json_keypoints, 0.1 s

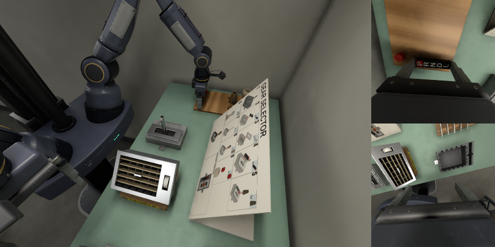R 380 -219 284, 0 0 -100, 0 -100 0, 110. L 399 428 31, 1 0 -100, 25 -97 0, 89. Base. Camera 632 -181 592, -31 58 -75, 89 45 -2
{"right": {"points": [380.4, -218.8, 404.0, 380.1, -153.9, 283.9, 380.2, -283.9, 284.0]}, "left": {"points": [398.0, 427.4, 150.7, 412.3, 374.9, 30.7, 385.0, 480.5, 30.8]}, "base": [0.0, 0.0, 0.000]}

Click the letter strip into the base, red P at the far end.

{"right": {"points": [380.4, -218.9, 403.9, 380.2, -154.0, 283.9, 380.2, -284.0, 283.9]}, "left": {"points": [398.0, 427.5, 151.9, 411.1, 379.8, 31.9, 386.3, 475.7, 32.0]}, "base": [-0.2, -0.1, 0.000]}
